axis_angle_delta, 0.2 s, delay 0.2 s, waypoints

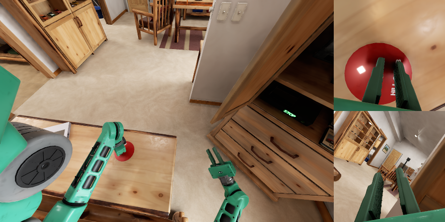R 507 107 911, 2 95 30, 62 -25 74, 24. L 54 348 801, -23 -4 -97, -20 98 1, 19. Base. Head 63 56. Camera 232 64 1500, 25 50 -83, 89 -46 0

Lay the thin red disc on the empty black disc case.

right position: -5.4 0.3 -4.3; rotation: -0.24 -0.90 0.36 18.8
left position: 8.4 -4.9 -0.4; rotation: 0.02 -0.88 -0.47 3.1; gripper: 2.0
base: 0.0 0.0 0.0
